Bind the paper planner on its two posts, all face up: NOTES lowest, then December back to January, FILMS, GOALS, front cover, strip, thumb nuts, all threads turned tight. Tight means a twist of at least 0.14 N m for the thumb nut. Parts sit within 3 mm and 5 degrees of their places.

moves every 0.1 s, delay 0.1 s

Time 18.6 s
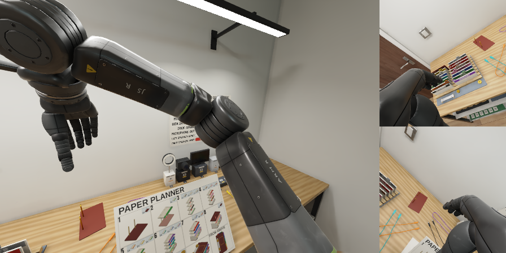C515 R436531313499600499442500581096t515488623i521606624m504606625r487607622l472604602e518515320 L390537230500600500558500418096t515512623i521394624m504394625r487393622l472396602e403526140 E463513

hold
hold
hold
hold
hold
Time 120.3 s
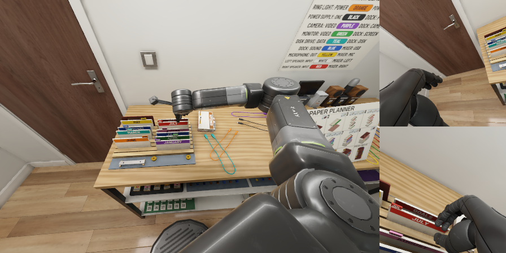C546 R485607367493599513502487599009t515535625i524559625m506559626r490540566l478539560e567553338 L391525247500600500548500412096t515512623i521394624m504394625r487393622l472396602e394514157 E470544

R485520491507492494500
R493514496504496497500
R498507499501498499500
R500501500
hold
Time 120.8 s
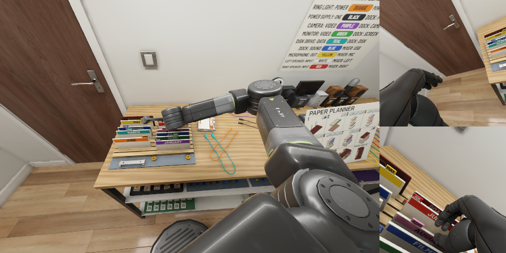C546 R481613364498598519494481598009t515535625i524559625m506559626r490540566l478539560e561556339 L391525247500600500548500412096t515512623i521394624m504394625r487393622l472396602e394514157 E470544

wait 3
R501499501
hold
hold
R501500501
hold
hold
R500506500
R499512499
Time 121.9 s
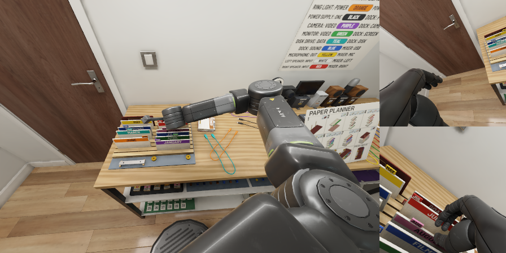C546 R481613365498598519494481598009t515535625i524559625m506559626r490540566l478539560e562556339 L391525247500600500548500412096t515512623i521394624m504394625r487393622l472396602e394514157 E470544

R499514499500500499500
R500512500
R500510500
R501508500
hold
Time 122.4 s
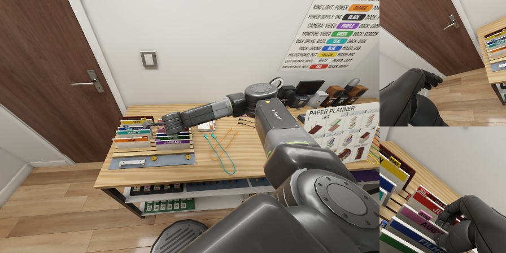C546 R481619364499598519494481598008t515536625i524559625m506559626r490540566l478539560e560559339 L391525247500600500548500412096t515512623i521394624m504394625r487393622l472396602e394514157 E470544

Rt500499500
Rt500498500
Rt500497500
hold
Rt500503501i500495500m500494500
Rt500503501
Ri499495500m500494500
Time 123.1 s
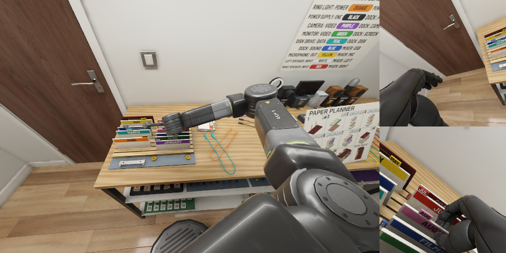C546 R481619364499598519494481598004t515537624i524557626m506557626r490540566l478539560e560559339 L391525247500600500548500412096t515512623i521394624m504394625r487393622l472396602e394514157 E470544

Ri499496500m500499499
Rt500508497i499497499m500497498r500500499l501500499
Rt501515494i499495497m500494496r500500497l501500497
R500500501t502519492i498493496m499492496
Rt502517493r500500497l501500497
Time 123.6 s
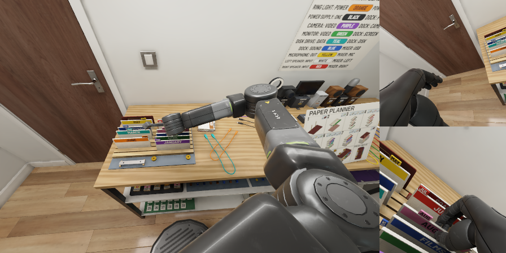C546 R481620364499598519494481598000t515539624i524554626m506554625r490540565l479539559e560559339 L391525247500600500548500412096t515512623i521394624m504394625r487393622l472396602e394514157 E470544

Ri498492497m499491496r500500497l501501497
hold
Rt502516494r500500497l500500498
Rr500500497l500500498
R500494500
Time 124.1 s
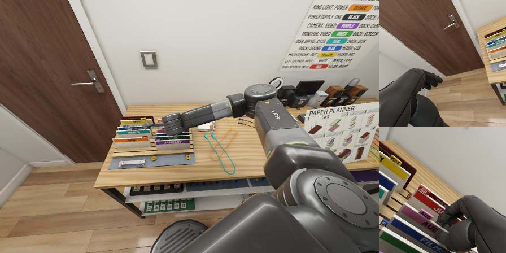C546 R481620364499598519493481598000t515540624i524554625m506554625r490540560l479539554e560559339 L391525247500600500548500412096t515512623i521394624m504394625r487393622l472396602e394514157 E470544

R500485500r500501497l500501498
R501472501
R501458501
R501448500
R500443500r500501499l500501499
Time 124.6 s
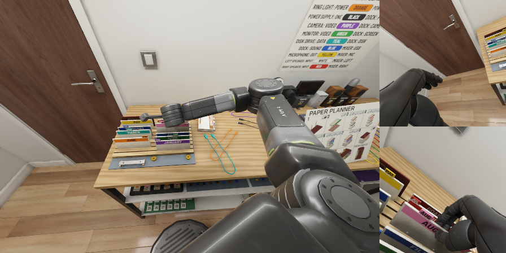C546 R481604364499598519494481598000t515540624i524554625m506554625r490541557l479540552e562552339 L391525247500600500548500412096t515512623i521394624m504394625r487393622l472396602e394514157 E470544

R506449503497502503500
R516459510492507507500
R527472516487513512500t501516494r499501499
R533484520484516515500
R536493521483517517500
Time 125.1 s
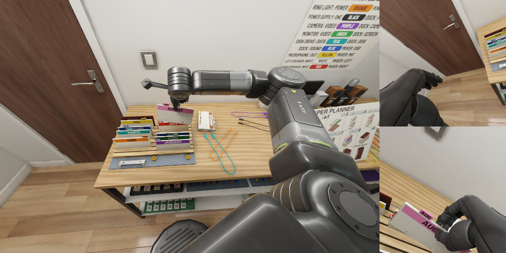C546 R490586369486599505510496599000t515540624i523554625m506554625r490542556l478541551e573546336 L391525247500600500548500412096t515512623i521394624m504394625r487393622l472396602e394514157 E470544

R536497521483517517500
R536499520483517517500
R537502520483518517500
R537505520482518516500e529505484
R536508520482517516500e526504484
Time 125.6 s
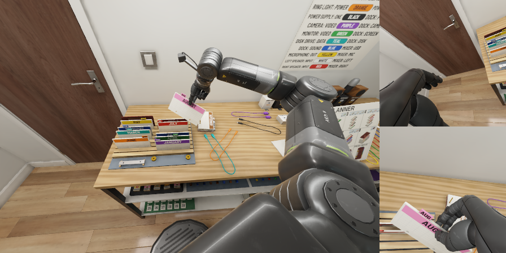C546 R507586378455588486535532588000t515540624i523554625m506554625r490542556l478541551e590549328 L391525247500600500548500412096t515512623i521394624m504394625r487393622l472396602e393514157 E470544

R536510520483517517500
R536511519483517517500
R536514519483518517500
R535515519483518516500
R535517518483517516500
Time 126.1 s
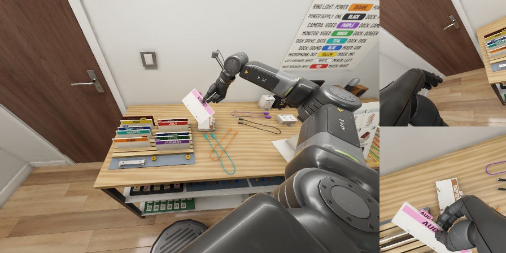C546 R524591387426564481543567560000t515540624i523554625m506554625r490542556l478541551e599553320 L391525247500600500548500412096t515512623i521394624m504394625r487393622l472396602e393514157 E470544

R535518517483517517500
R535521517483517517500
R535524517483518516500
R532529516483517516500
R530536516484516515500
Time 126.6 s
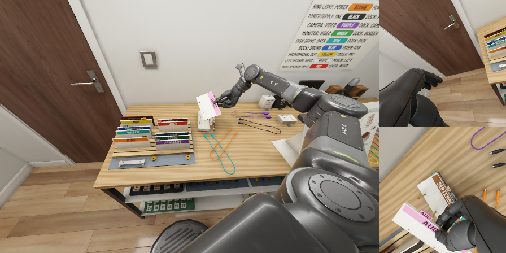C546 R541602395406534492532592524000t515540624i523554625m506553625r490542556l478541551e602557318 L391525247500600500548500412096t515512623i521394624m504394625r487393622l472396602e393514157 E470544

R527540514486514514500
R523541511488512511500
R517535508491510509500
R511526506494507506500
R506515504496504503500
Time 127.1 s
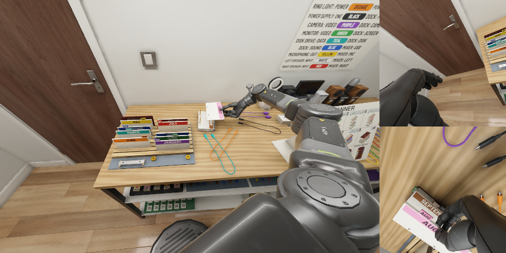C546 R552619401401515506515599501000t515540624i523554625m506553625r490542556l478541551e597566321 L391525247500600500548500412096t515512623i521394624m504394625r487393622l472396602e393514157 E470544

hold
R500500500
hold
hold
hold
hold
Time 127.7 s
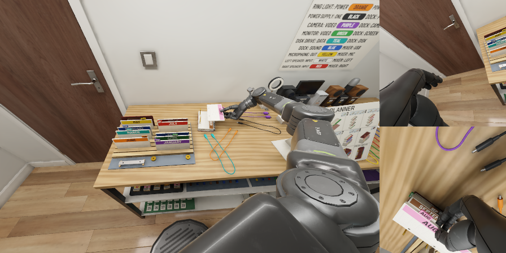C546 R553621401401514507514599499000t515540624i523554625m506553625r490542556l478541551e595567322 L391525247500600500548500412096t515512623i521394624m504394625r487393622l472396602e393514157 E470544

R498499500
R497499500
hold
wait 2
R490496501501499501500
R482494502502499500500
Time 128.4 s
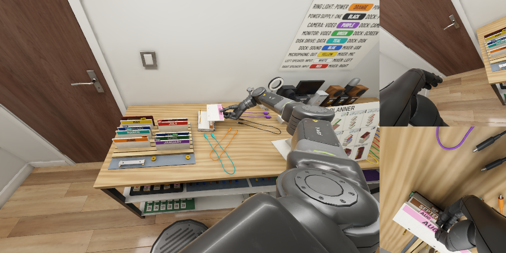C546 R552621402401514507514599499000t515540624i523554625m506553625r490542556l478541551e595567322 L391525247500600500548500412096t515512623i521394624m504394625r487393622l472396602e393514157 E470544

R475494503503499500500
R475496503503499500500
R480499501502499500500e497497503
R487502500
R494504499
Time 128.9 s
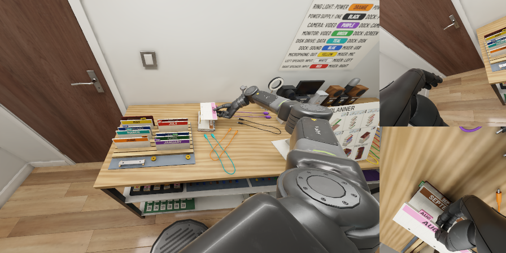C546 R542620403401514506514599504000t515540624i523554625m506553625r490542556l478541551e594566323 L391525247500600500548500412096t515512623i521394624m504394625r487393622l472396602e393514157 E470544

R496505499
R497504499
R497503500
R497502499
R498502499
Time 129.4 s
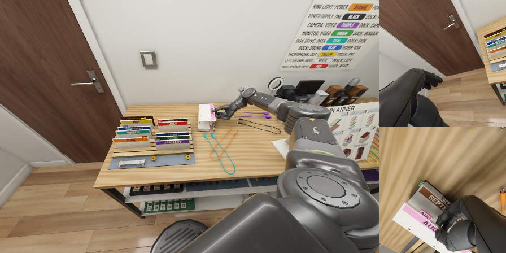C546 R540622402401514506514599503000t515540624i523554625m506553625r490542556l478541551e594567323 L391525247500600500548500412096t515512623i521394624m504394625r487393622l472396602e393514157 E470544

R499502500500500498500
R499502501500500497500
R499501501500500496500
R499501500500500495500
R499501500500500495500
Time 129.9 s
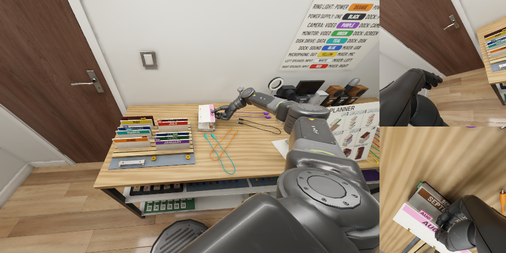C546 R540623402402519506519598503000t515540624i523554625m506553625r490542556l478541551e594566323 L391525247500600500548500412096t515512623i521394624m504394625r487393622l472396602e393514157 E470544

R499502500500500496500
hold
hold
hold
R499506500500500496500
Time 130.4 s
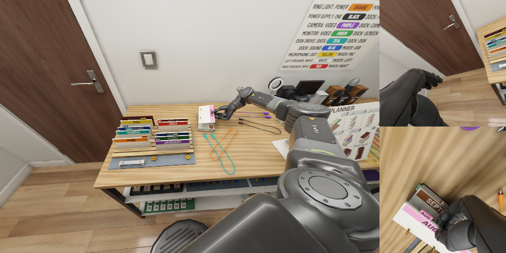C546 R540624402403523506523597503000t515540624i523554625m506553625r490542556l478541551e593566323 L391525247500600500548500412096t515512623i521394624m504394625r487393622l472396602e393514157 E470544

R499512500500500492500
R498515500500500490500
R499513501500500491500
R499508501t500516494m500493497r500501500
R500503500500500498500
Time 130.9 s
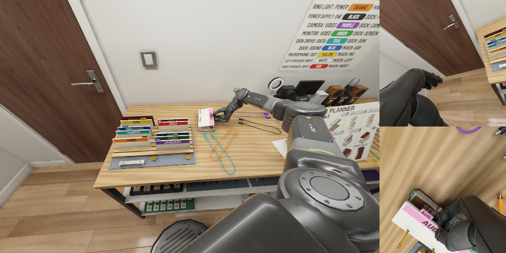C546 R540631402406535505535594503000t515540624i524554625m506553625r490542556l478541551e592566325 L391525247500600500548500412096t515512623i521394624m504394625r487393622l472396602e393514157 E470544

R500500500
R500499500
hold
Rt500508497i499496499m499496498
Rt500499500i500499500m500499500
Ri500501500m500501500
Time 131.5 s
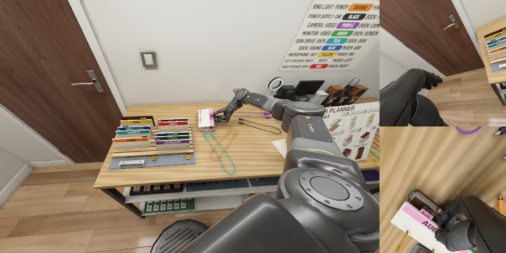C546 R540631402407535506535593503000t515539624i524555626m507554625r490543556l478541551e591566325 L391525247500600500548500412096t515512623i521394624m504394625r487393622l472396602e393514157 E470544

Rt500499500i500502500m500502500
Rt500499500i500503500m500503500
Rt500498500i500503500m500503500
hold
hold
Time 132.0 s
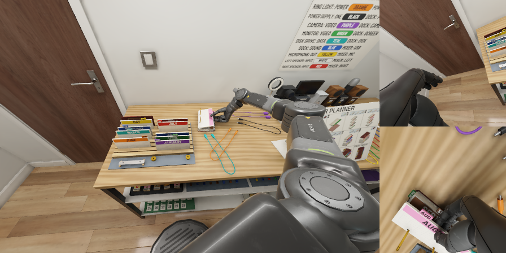C546 R540631402407535506535593503007t515536624i524559626m507558626r490543556l478541551e591566325 L391525247500600500548500412096t515512623i521394624m504394625r487393622l472396602e393514157 E470544

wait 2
Ri500499500
hold
R503499500
R510498499
R517495499
R520491498501499499500
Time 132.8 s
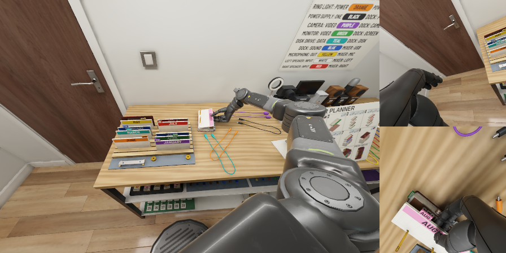C546 R543631402407535506536593503008t515536624i524558626m507558626r490543556l478541551e593566324 L391525247500600500548500412096t515512623i521394624m504394625r487393622l472396602e393514157 E470544

R511481497504495496500m500501500r500499501l500500501
R494465494507491493500t500499500r500498503l500500503
R478454492510487489500i500501500r500498506l500499503
R469451490513484487500r500499506l501498505
R465458489515482485500r500500503l501499503
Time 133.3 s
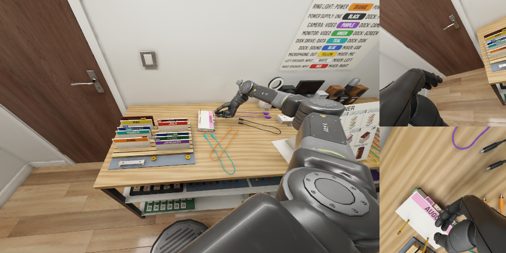C546 R542616399411546498545587519009t515535624i524559626m507559626r490541560l478541554e598558321 L391525247500600500548500412096t515512623i521394624m504394625r487393622l472396602e393514157 E470544

R464469489515481485500r500500502l500500503
R463479489516480484500r500500502l500500502
R462487488516480484500
R462491488516480484500r500500502e488491509
R462494487516481484500r500500502l501500501
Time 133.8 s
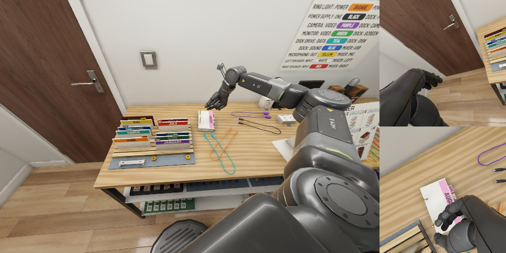C546 R524605393431571486553563557009t515535624i524559626m507559626r490541564l478540558e594553325 L391525247500600500548500412096t515512623i521394624m504394625r487393622l472396602e393514157 E470544

R462495487516481485500
R461497486516480484500
R462497487515480484500l500499501
R462497486516481484500
R463497486516481485500
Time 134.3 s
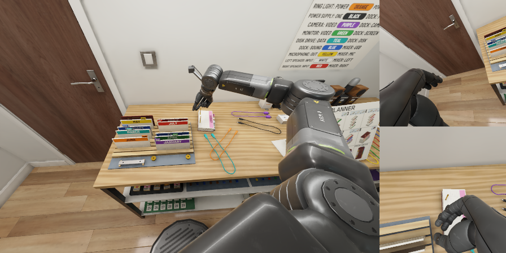C546 R506603387459591490541528587009t515535624i524559626m507559626r490541566l479539559e583550331 L391524247500600500548500412096t515512623i521394624m504394625r487393622l472396602e394513157 E470544

R463497486516481485500
R463499486516480484500
R463502485516480484500
R465509486515482485500
R471517488513485487500
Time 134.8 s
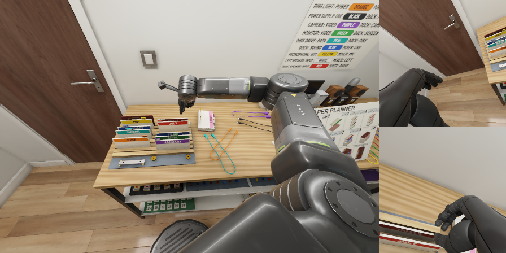C546 R488603380487599508511494599009t515535624i524559626m507559626r490541566l479539560e568549338 L391524247500600500548500412096t515512623i521394624m504394625r487393622l472396602e394514157 E470544

R477522490510488490500
R485519494506492494500
R493513497503495497500
hold
R500501500
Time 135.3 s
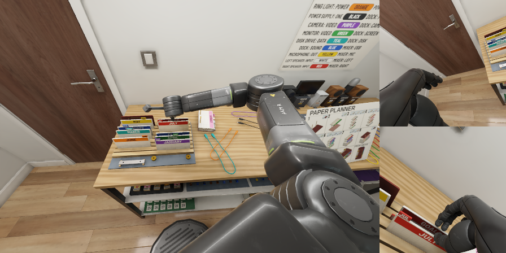C546 R480612377499598519493481598009t515535624i524559626m507559626r490541566l479539560e560552339 L392525247500600500548500412096t515512623i521394624m504394625r487393622l472396602e394514157 E470544

hold
hold
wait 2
R502500501
R503500501
hold
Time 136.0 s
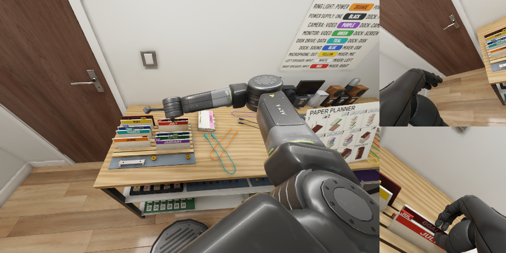C546 R480612378498598519493481598009t515535624i524559626m507559626r490541566l479539560e560552339 L391524247500600500548500412096t515512623i521394624m504394625r487393622l472396602e394514157 E470544

hold
hold
R500506500e497499500
R500512500
R500514500
R501513500
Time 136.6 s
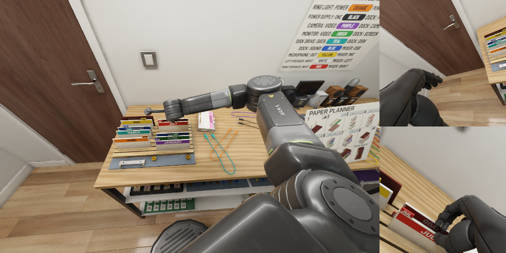C546 R480616378498598519493481598009t515535624i524559626m507559626r490541566l479539560e560554340 L391525247500600500548500412096t515512623i521394624m504394625r487393622l472396602e394514157 E470544

R500509501
R500507501
hold
R501503500
Rm499500500
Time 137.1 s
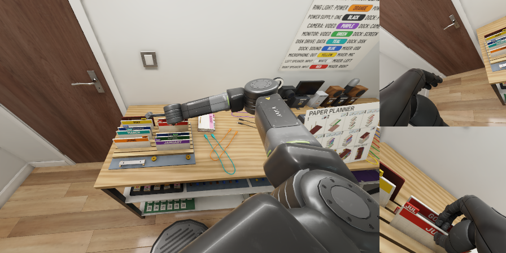C546 R480619378498598520494480598009t515535624i524559626m507559626r490541566l479539560e559555340 L391525247500600500548500412096t515512623i521394624m504394625r487393622l472396602e394514157 E470544

hold
R501502500m499500499
Rt500505500i500494500m500495500
hold
Rt500505500i500494499
R501501501500501500500t500502500i500495500m500495500
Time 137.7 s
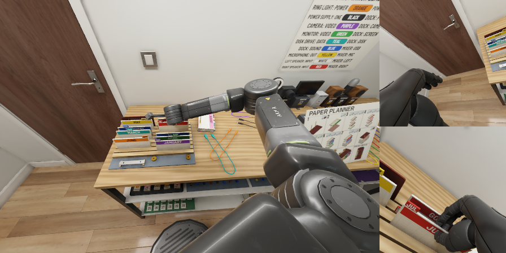C546 R480620378498598519493481598002t515538625i524555626m506555626r490541566l479539560e559555340 L391525247500600500548500412096t515512623i521394624m504394625r487393622l472396602e394514157 E470544

R501500500t500507497i499496498m500497498r500500499l500501499
Rt501513495i498493497m500495497r500500497l501501498
Rt502519492i497492495m499493495l501501497
Rt502517493i498492496r500500497
Ri498491497r500500497l501500498
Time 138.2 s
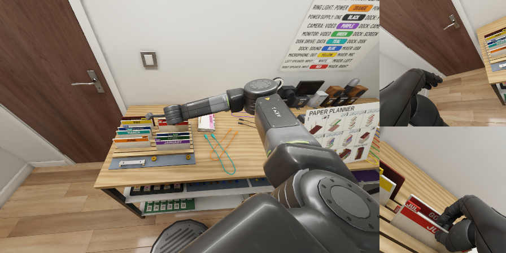C546 R480620378499598519494481598000t515540624i524554625m506554625r490541563l479540557e559555340 L391525247500600500548500412096t515512623i521394624m504394625r487393622l472396602e394514157 E470544

Rt502516494m500492496r500500497l500500498
Rr500500497l500500498
hold
R500494501r500501497l500501498
R500484501
R500468500
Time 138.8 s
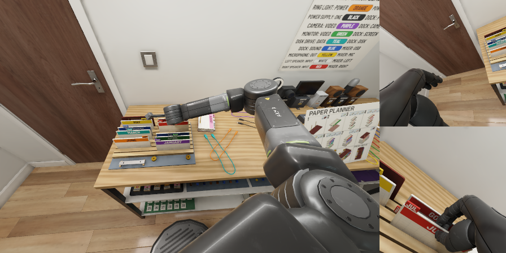C546 R480619378499598519494481598000t515540624i524554626m507554625r490541559l479540554e559554340 L391525247500600500548500412096t515512623i521394624m504394625r487393622l472396602e394514157 E470544

R501453500i498491496r500501498l500501498
R501442500
R502440500
R509448503496504504500r500501499
R522463509489510510500
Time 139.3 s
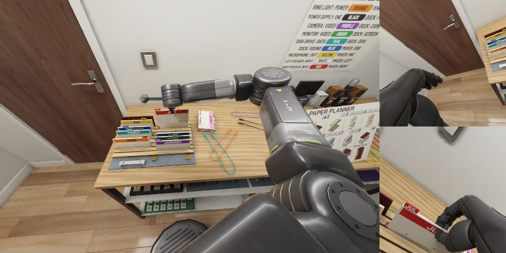C546 R481593378498598519495481598000t515540624i524553625m507554625r490542557l478542551e563543338 L391525247500600500548500412096t515512623i521394624m504394625r487393622l472396602e394514157 E470544

R534479514484515515500
R539490516482517517500
R540495516481519518500
R540498515481519518500
R539502514482518518500
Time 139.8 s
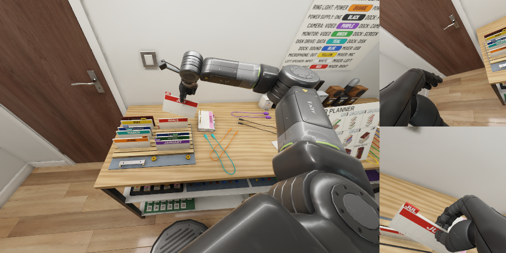C546 R497585383472596495524511596000t515540624i524553625m507554625r490543556l478542551e580545333 L391525247500600500548500412096t515512623i521394624m504394625r487393622l472396602e393514157 E470544

R540505514481519518500
R539508514481519518500
R539510514481519518500
R540513514482518518500
R540515513482518518500
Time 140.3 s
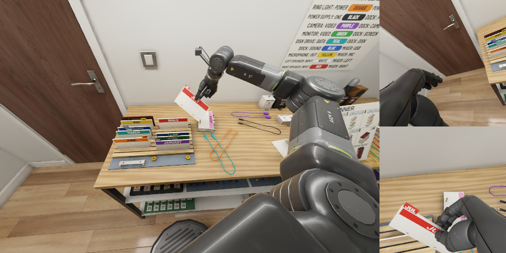C546 R515588389439577481542551575000t515540624i524553625m507554625r490543556l478542551e593550325 L391525247500600500548500412096t515512623i521394624m504394625r487393622l472396602e393514157 E470544

R539517513482518518500
R538518512481519518500
R538520512481519518500t503517494i498492497
R537523511482518518500
R537529511482518518500
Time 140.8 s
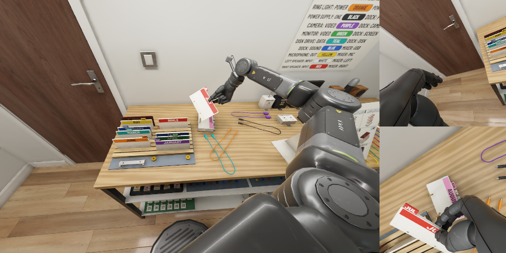C546 R534596395413547486539584539000t515540624i524553625m507554625r490543556l478542551e600555320 L391525247500600500548500412096t515512623i521394624m504394625r487393622l472396602e393514157 E470544

R535536510483518517500
R531541510484516515500e496513502
R527545508486514513500
R520540506489511510500
R513530504493508507500
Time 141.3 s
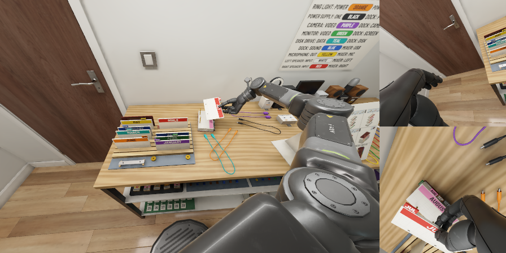C546 R550615400402519503519598505000t515540624i524553626m507554625r490543556l478542551e598563321 L391525247500600500548500412096t515512623i521394624m504394625r487393622l472396602e393514157 E470544

R507516503496504504500
R502506501
hold
hold
hold
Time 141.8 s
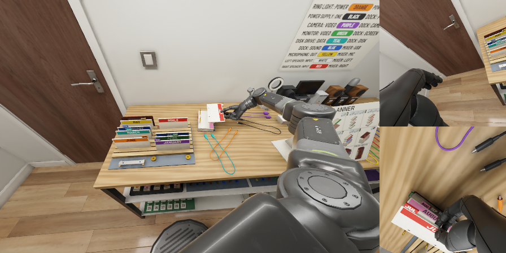C546 R553621401401514507514599499000t515540624i524553626m507554625r490543556l478542551e596566322 L391525247500600500548500412096t515512623i521394624m504394625r487393622l472396602e393514157 E470544

hold
hold
hold
R498499500
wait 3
R490496501499500501500
R481494502498501501500
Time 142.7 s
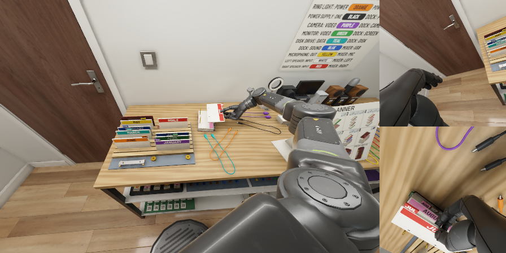C546 R553621401401514507514599499000t515540624i524553626m507554625r490543556l478542551e596565322 L391525247500600500548500412096t515512623i521394624m504394625r487393622l472396602e393514157 E470544

R474494503498501501500
R475496503498500500500
R479499502498500500500
R487502500
R493504499
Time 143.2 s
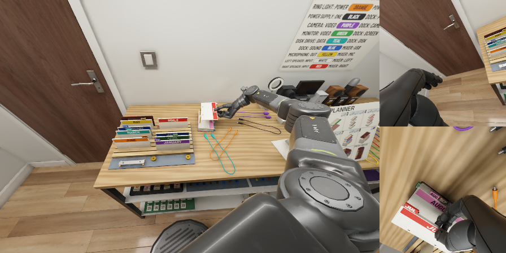C546 R542620403401513508513599496000t515540624i524553626m507554625r490543556l478542551e593566324 L391525247500600500548500412096t515512623i521394624m504394625r487393622l472396602e393514157 E470544

R496504499
R497503500
R497503500
R497503499
R498503499
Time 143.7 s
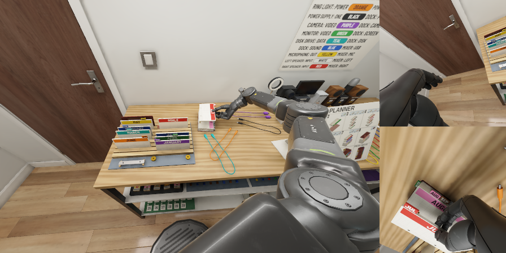C546 R540622402401513508513599496000t515540624i524553626m507554625r490543556l478542551e592566324 L391525247500600500548500412096t515512623i521394624m504394625r487393622l472396602e393514157 E470544

R498502499500500499500
R499501500500500497500t504517493
R499501500500500496500
R500501500500500495500
R499502500500500496500
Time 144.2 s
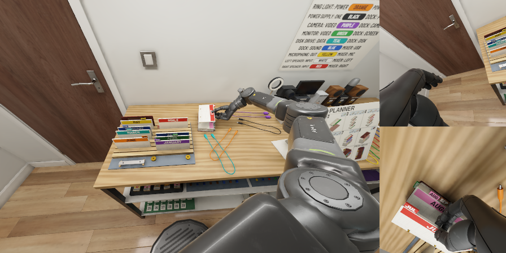C546 R540623402402517508517598496000t516540624i524554626m507554625r490543556l478542551e593566324 L391525247500600500548500412096t515512623i521394624m504394625r487393622l472396602e393514157 E470544

R499501501500500496500
R499501501
R499500500
hold
hold
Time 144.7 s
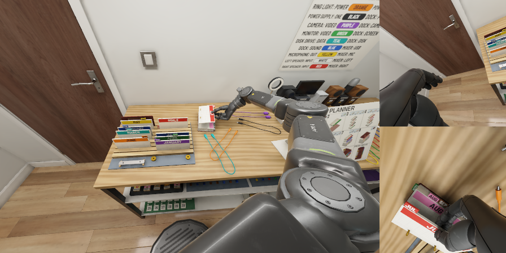C546 R540624402403522507521598496000t516540624i524554626m507554625r490543556l478542551e592565324 L391525247500600500548500412096t515512623i521394624m504394625r487393622l472396602e393514157 E470544

hold
R499505500500500496500
R499510500499500492500
R498512500499500490500
R498511501500500490500
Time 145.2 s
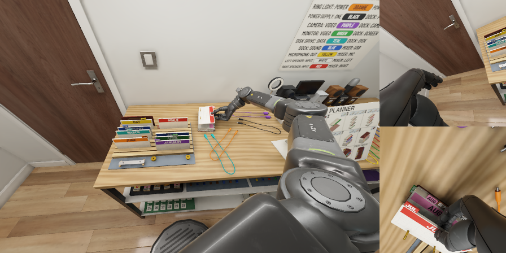C546 R540628402404528507528596495000t516540624i524554626m507554625r490543556l478542551e591565325 L391525247500600500548500412096t515512623i521394624m504394625r487393622l472396602e393514157 E470544

hold
R499502500
R500500500500501499500
hold
hold
